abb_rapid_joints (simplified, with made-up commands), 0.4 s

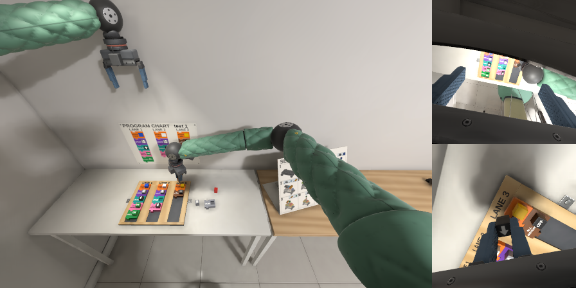R joints 79 8 -103 92 -103 72 -44, 673 218 82, 1 6 -100, -75 -66 -4, 19. L joints 121 55 -105 100 109 -98 44, 756 352 575, 0 0 -100, 0 -100 0, 110. Torso joints 751. Camera 151 6 760, 77 0 -63, 0 -100 0
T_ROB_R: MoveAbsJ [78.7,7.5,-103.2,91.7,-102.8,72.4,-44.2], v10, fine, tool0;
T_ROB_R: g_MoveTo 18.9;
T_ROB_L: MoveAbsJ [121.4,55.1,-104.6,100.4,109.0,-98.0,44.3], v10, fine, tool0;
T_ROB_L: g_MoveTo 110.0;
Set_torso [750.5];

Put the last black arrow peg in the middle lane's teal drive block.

T_ROB_R: MoveAbsJ [78.4,1.9,-104.8,93.0,-100.1,69.6,-74.1], v300, fine, tool0;
T_ROB_R: g_MoveTo 0.0;
T_ROB_L: MoveAbsJ [121.5,55.0,-104.6,100.3,109.0,-98.0,44.4], v10, fine, tool0;
